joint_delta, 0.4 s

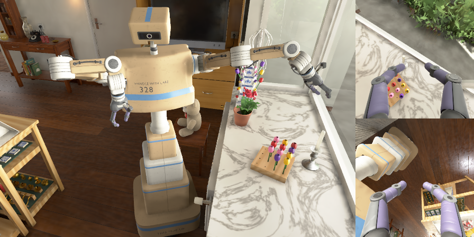R joints 120 30 -91 132 -84 37 -115, 245 -206 434, -15 -5 -99, 62 -78 -5, 36, tips 0 -27 146, 0 26 147. L joints 116 12 89 65 50 22 6, 394 762 545, 8 68 -73, 97 11 21, 43, tips 0 30 146, 0 -29 147. Torso joints 574. Base. Camera 1254 -103 1110, -81 15 -56, 19 98 -2

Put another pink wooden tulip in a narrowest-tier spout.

R500500500500500500500499t500499500i500500500 L483481494542496458483501t500501500i500499500 B500500500
